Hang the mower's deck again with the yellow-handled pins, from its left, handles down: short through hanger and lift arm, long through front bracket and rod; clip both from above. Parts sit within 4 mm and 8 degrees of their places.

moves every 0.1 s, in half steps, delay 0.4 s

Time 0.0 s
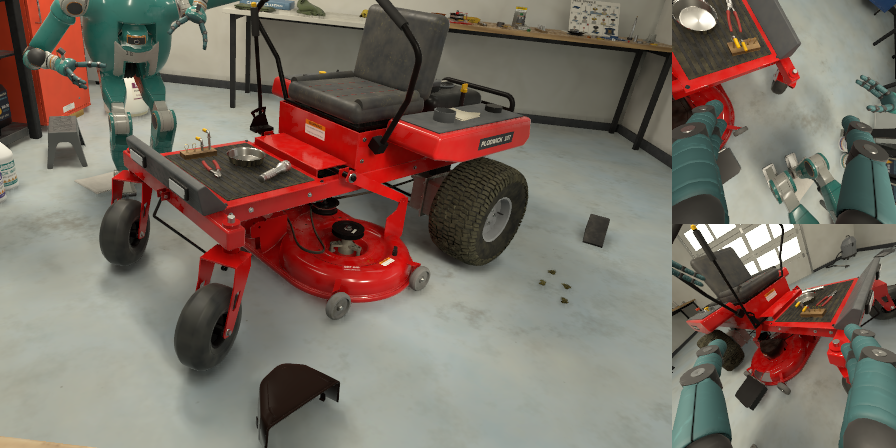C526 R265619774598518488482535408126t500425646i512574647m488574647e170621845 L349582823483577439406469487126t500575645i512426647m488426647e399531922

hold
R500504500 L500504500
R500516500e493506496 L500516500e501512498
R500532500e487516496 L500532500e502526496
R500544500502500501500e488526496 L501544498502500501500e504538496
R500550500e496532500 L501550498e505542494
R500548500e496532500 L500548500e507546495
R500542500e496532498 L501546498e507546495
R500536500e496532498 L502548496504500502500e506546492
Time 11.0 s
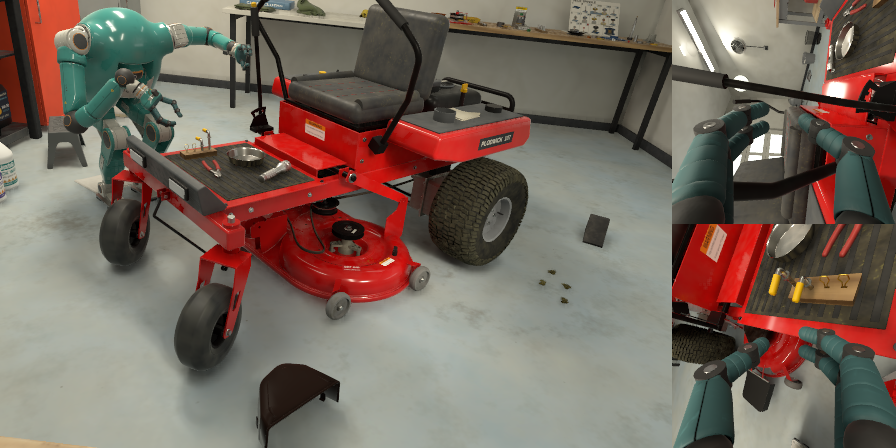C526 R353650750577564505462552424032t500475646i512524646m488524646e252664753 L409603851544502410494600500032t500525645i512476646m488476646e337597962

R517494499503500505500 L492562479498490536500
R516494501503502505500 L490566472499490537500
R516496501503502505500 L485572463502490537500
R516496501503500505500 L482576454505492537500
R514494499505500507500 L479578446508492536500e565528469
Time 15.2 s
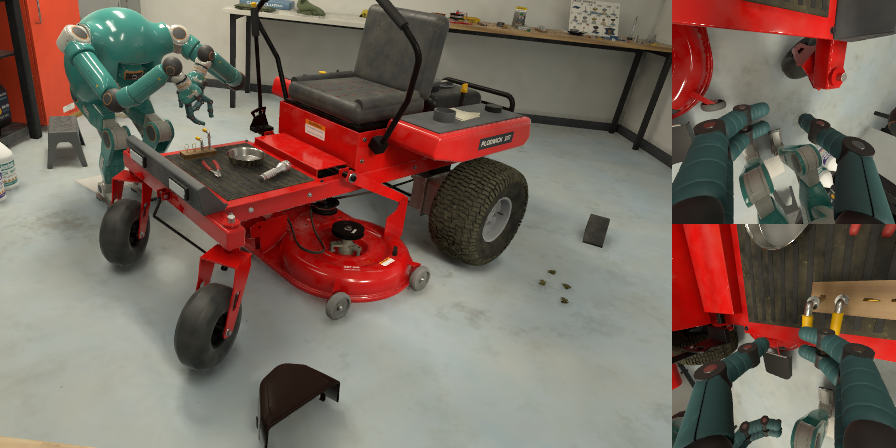C526 R383645748544586525436550441032t500475646i512524646m488524646e296636748 L356645785472590466427457447032t500525645i512476646m488476646e393631866

R489522482501502501500t500509497i500493498m500493498
R497526489500502503500t500497501i500501501m500501501
R504526496
R507522501
R506516503
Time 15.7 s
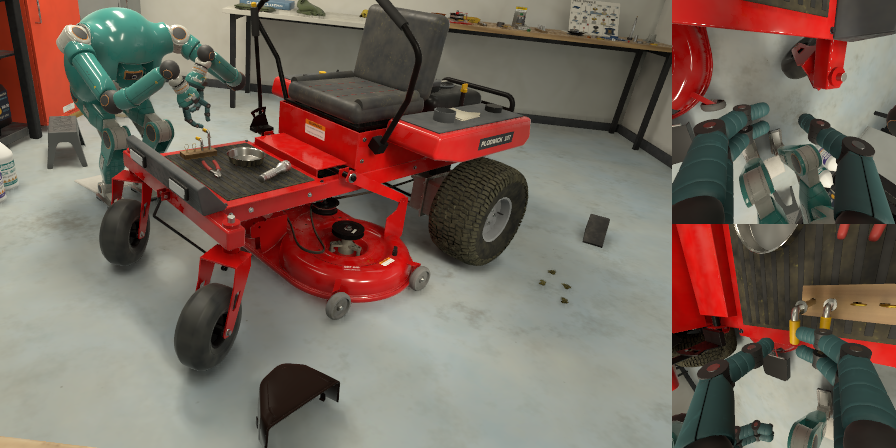C526 R381649745545586524436550442024t500480644i512521646m488521646e294637747 L356645785472590466427457447032t500525645i512476646m488476646e393631866

R504508504
hold
R500500500
hold
hold
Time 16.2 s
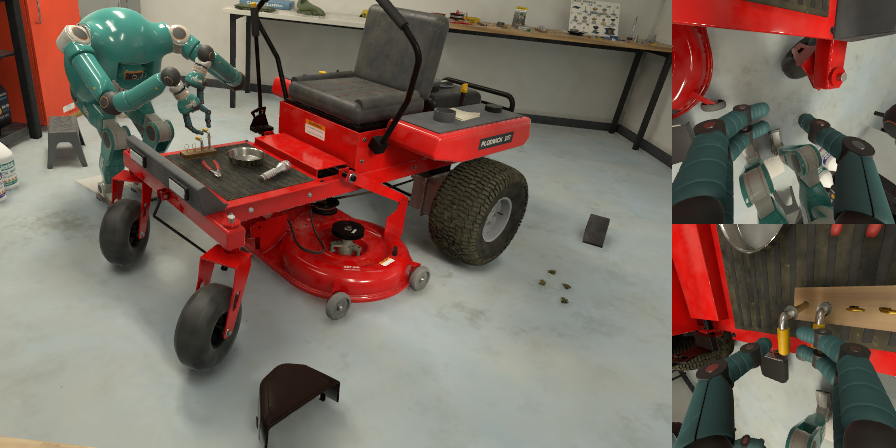C526 R382654744544587524435549442027t500478645i512521647m488521647e293639748 L356645785472590466427457447032t500525645i512476646m488476646e393631866

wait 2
R503504500t500501499i500498499m500498499
R504508501t500505499i500495499m500495499
Rt500504500i500495500m500495500
R500504500t500503501i500496500m500496500
Rt500503501i500496500m500496500e495500493
Rt500504500i500495500m500495500
Rt500505500
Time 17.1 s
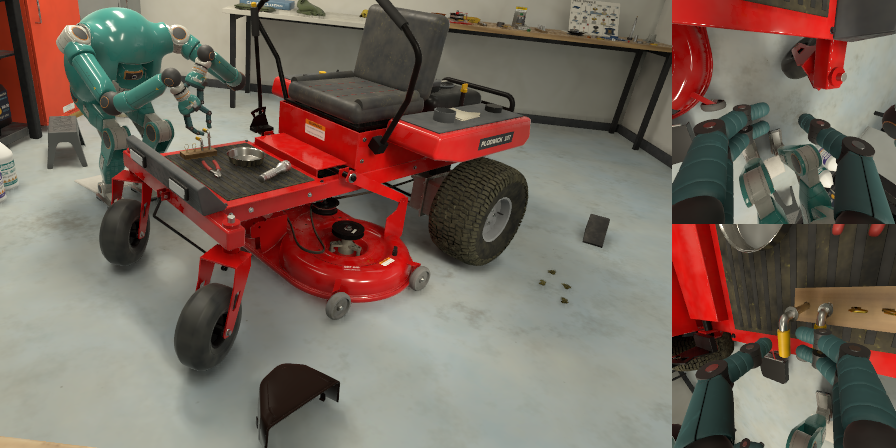C526 R383655744544587524435549442024t500479645i512520646m488520646e293639748 L356645785472590466427457447032t500525645i512476646m488476646e393631866

Rt500505500i500496500m500496500
Rt500499500i500498500m500495500
Rt500502499i500498499m500498499
Rt500506497i500496498m500496498
Rt500510496i500494497m500495497
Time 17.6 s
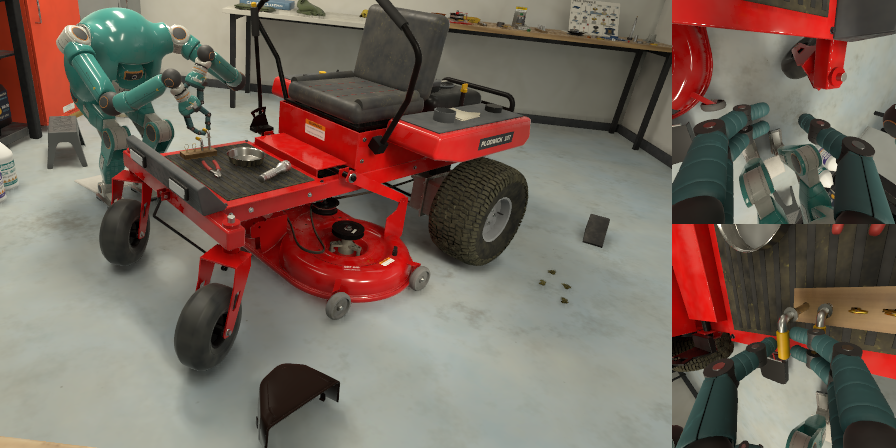C526 R383656744544587524434549442012t500484645i512514647m488514647e293639748 L356645785472590466427457447032t500525645i512476646m488476646e393631865

hold
Ri500494498m500494498
hold
hold
Rt500514494i500489496m500489496
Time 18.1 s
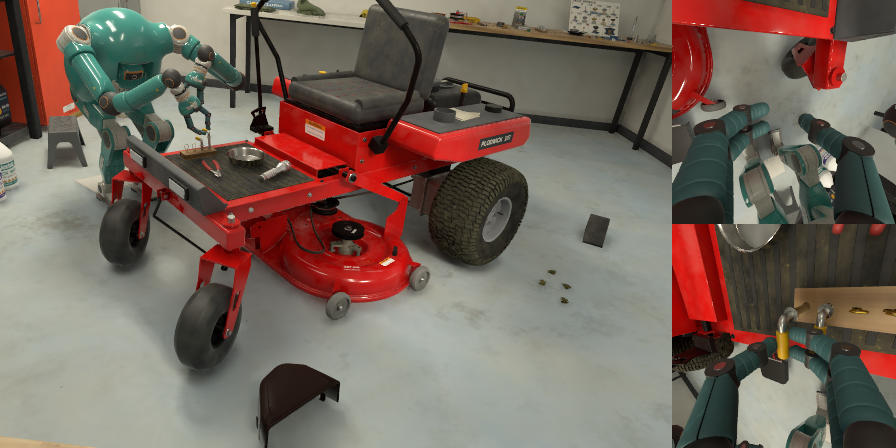C526 R383656744544587524435549442010t500485645i512513646m488512646e293639748 L356645785472590466427457447032t500525645i512476646m488476646e393631865

R500498500t500522489i500482492m500483492
R503492497503500503500t500524487i500481491m500481491
R504484493509500505500t500524487i500480491m500481491
R501472496
R500458500
R506434508499500499500
R516422515497498495500
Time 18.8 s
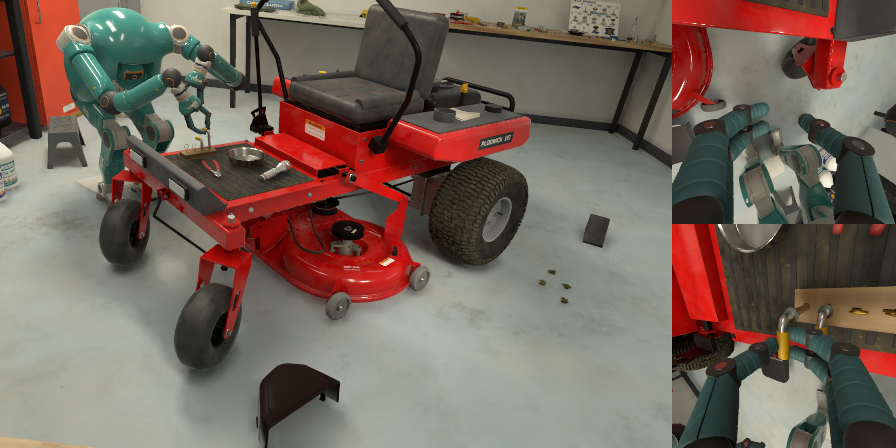C526 R383655744543587526434549443008t500487644i512512646m488512646e294639747 L356645785472590466427457447032t500525645i512476646m488476646e393631865

R540442528492496485500
R553472534486494480500
R522488517479494481500
R478490494473496482500 L503502494
R443490473469500486500 L518506465
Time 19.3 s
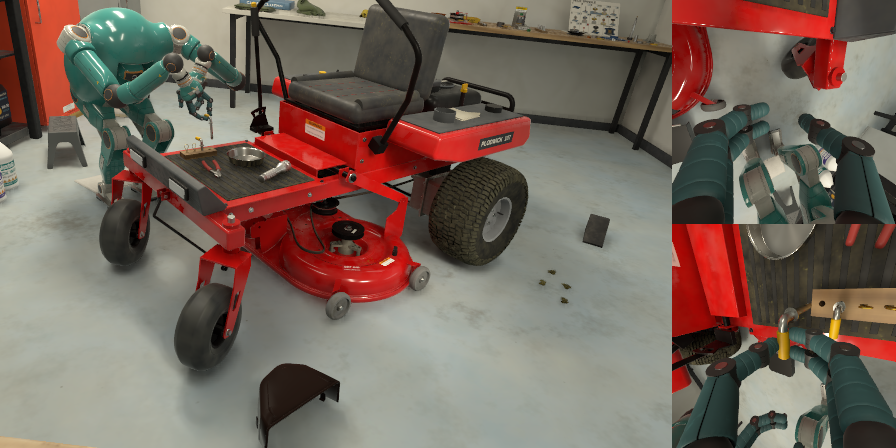C526 R386639746545586526436551443008t500487644i512512646m488512646e299631746 L356645785472590466427457447032t500525645i512476646m488476646e393631865

R426486466468502490500 L535512434499502501500
R418484459470502492500e436528461 L542514420
R417484458471502493500e433522458 L542512417
R415482457471504493500e434516463 L541510416
R415482457473504494500e434514465 L541512418500502500500
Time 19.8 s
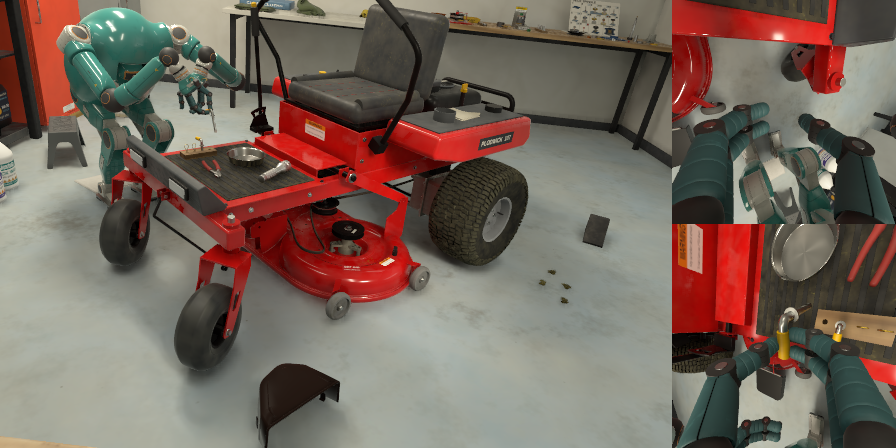C526 R383635745557582508445545429008t500487644i512512646m488512646e295635746 L358646780472590466427457447032t500525645i512476646m488476646e393631863

R414482458473504497500e433510467 L541514418
R418482459476504497500e427498459 L537516420
R433486464479502497500e428486454 L530514433
R449490473484502499500e444488466 L524512446
R475494489492502500500e472494486 L518508462
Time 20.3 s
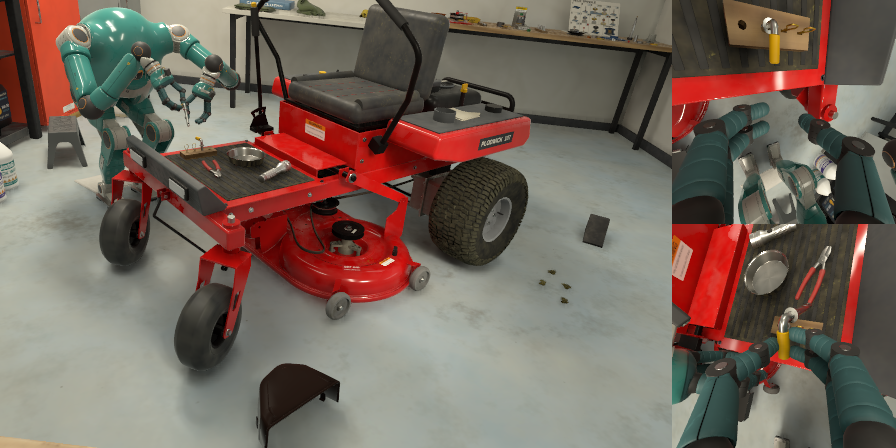C526 R360630733562577484445527421008t500487644i512512646m488512646e277642736 L370650757470589466427456448032t500525645i512476646m488476646e390627847

R493496496 L513506474
R500500500500500500500 L505504486
L501500496
hold
hold
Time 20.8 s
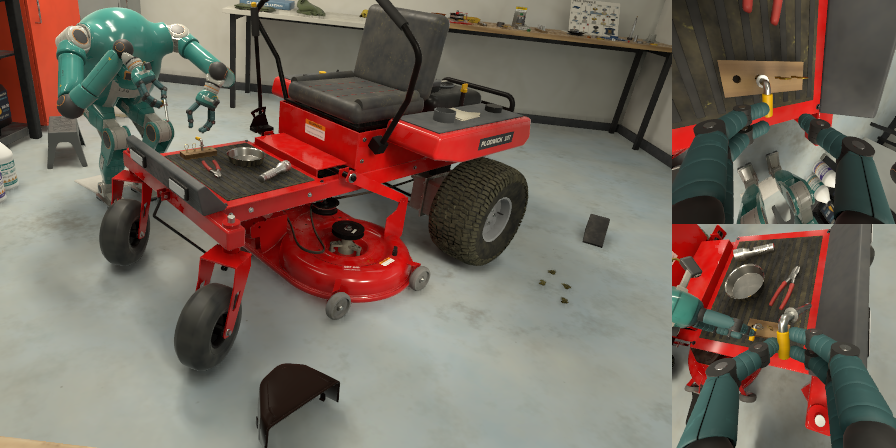C526 R347627726563572471444516419008t500487644i512512646m488512646e262640728 L377653742470589466427456448032t500525645i512476646m488476646e385621833

hold
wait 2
L509516511t500498500i500501500m500501500
L517532517500498497500t500491497i500507498m500507498
L512536513t500497500i500502500m500502500
L503530503t500491497i500508498m500508498
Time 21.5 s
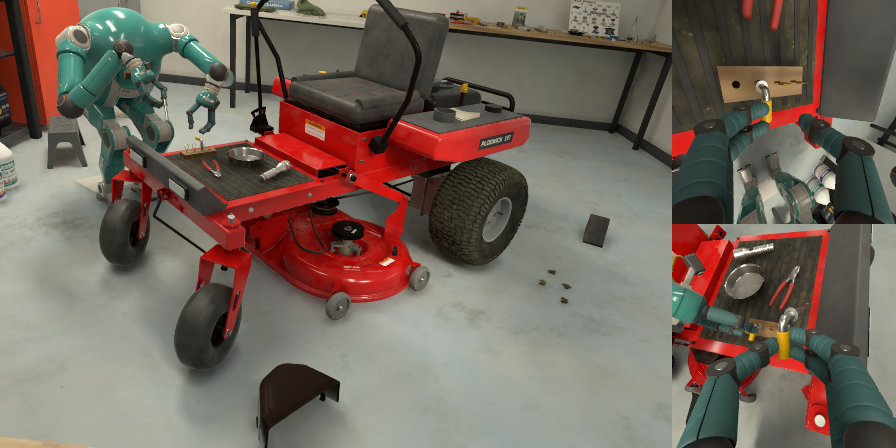C526 R347627726563572471444516419008t500487644i512512646m488512646e262640728 L377653740470589466427456448032t500525645i512476646m488476646e385620832

L496522496t500503502i500499501m500499501
L494516495
L497510497
hold
Lt500501500
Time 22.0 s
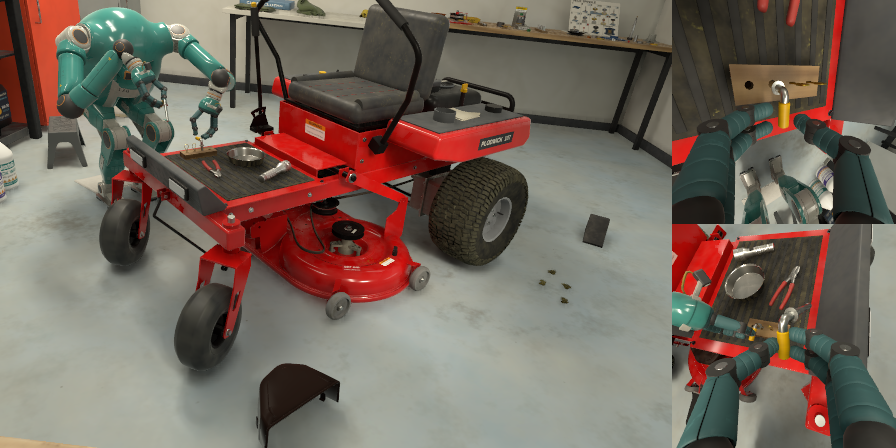C526 R347627726563572471444516419008t500487644i512512646m488512646e262640728 L379661743472590466427457448019t500518644i512481645m488481645e385624835

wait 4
L500504497t500497500i500501500m500501500
L498508496t500494498i500504499m500504499
Lt500495500i500505500m500505500
Lt500496500
Lt500497501i500504501m500504501
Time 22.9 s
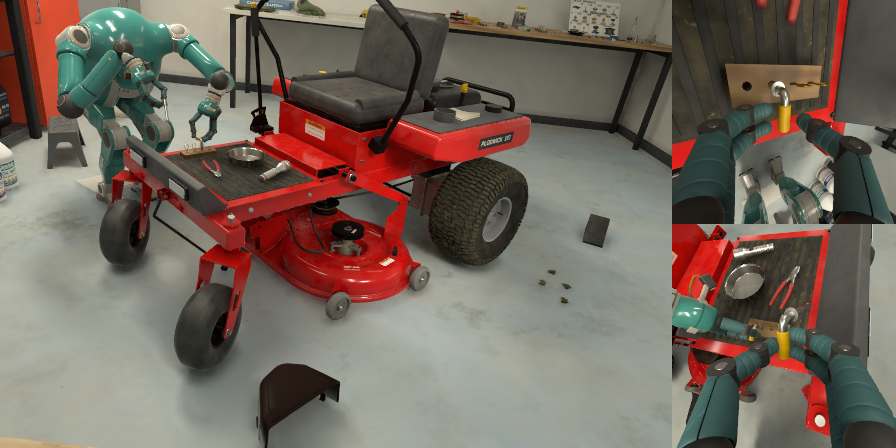C526 R347627726563572471444516419008t500487644i512512646m488512646e262640728 L379662742472590466427457448026t500522646i512479646m488479646e384625835

Lt500496500i500504500m500504500
Lt500496500i500505500m500505500
Lt500495500i500505500m500505500
Lt500499500i500501500m500501500
Lt500496498i500503498m500503498
